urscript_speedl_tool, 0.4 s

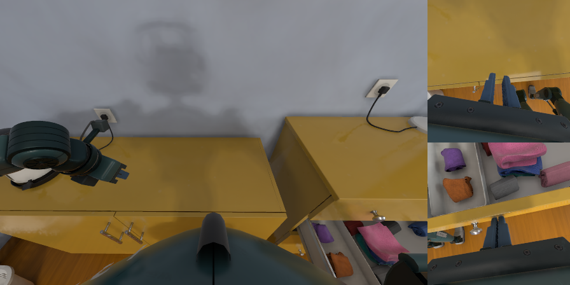R 646 658 -58, 1 88 48, 100 0 -1, 2. L -272 351 242, 0 93 38, 94 12 -31, 15. Base. Head 0 43. Camera 800, 0 68 73, 100 0 0

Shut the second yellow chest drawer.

speedl(in_tool([0.097, 0.000, 0.062, 0.00, 0.22, 0.00]), a=5) # right
rq_move(241) # right
speedl(in_tool([0.000, 0.000, 0.000, 0.00, 0.00, 0.00]), a=5) # left
rq_move(221) # left
set_base([0.000, 0.000, 0.000])
set_head([0.00, 0.00])
